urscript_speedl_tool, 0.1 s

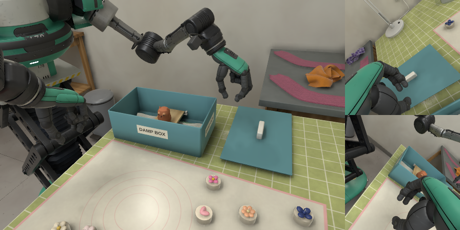R -250 297 417, 0 100 0, 39 0 92, 32, tips 15 23 124, 24 70 125, 6 70 125, -10 40 66, -21 39 59. L 154 318 595, -1 100 1, -92 -1 39, 19, tips 16 -32 123, 23 -66 124, 6 -65 124, -10 -40 65, -21 -39 58. Base. Camera 458, -3 53 84, 100 5 0

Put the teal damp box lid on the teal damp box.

speedl(in_tool([0.000, 0.000, 0.000, 0.00, 0.00, 0.00]), a=5) # right
rq_move(171) # right
set_thumb([0.000, 0.000, 0.000]) # right
set_index([0.000, 0.000, 0.000]) # right
set_middle([0.000, 0.000, 0.000]) # right
set_ring([0.000, 0.000, 0.000]) # right
set_little([0.000, 0.000, 0.000]) # right
speedl(in_tool([-0.044, -0.215, 0.037, 0.00, 0.00, 0.00]), a=5) # left
rq_move(176) # left
set_thumb([0.000, 0.000, 0.000]) # left
set_index([0.000, 0.000, 0.000]) # left
set_middle([0.000, 0.000, 0.000]) # left
set_ring([0.000, 0.000, 0.000]) # left
set_little([0.000, 0.000, 0.000]) # left
set_base([0.000, 0.000, 0.00])
